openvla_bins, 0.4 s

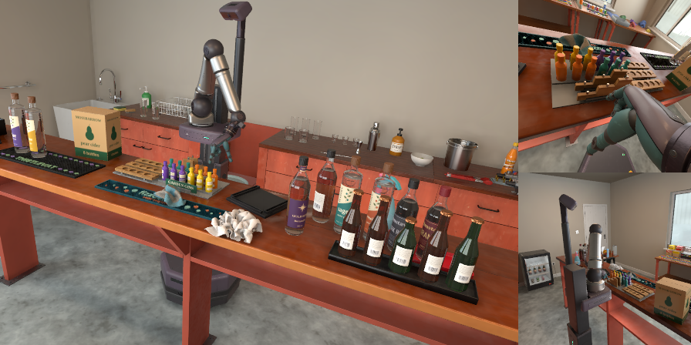R -191 -59 1787, 3 99 13, -88 9 -46, 68, tips 15 -10 124, 15 103 125, 6 44 74, -10 40 66, -21 39 60. Base. Camera 674, 9 -93 -35

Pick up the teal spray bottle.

82 130 135 111 211 158 181 128 128 128 128 128 128 128 128 128 128 128 128 128 128 128 128 128 128
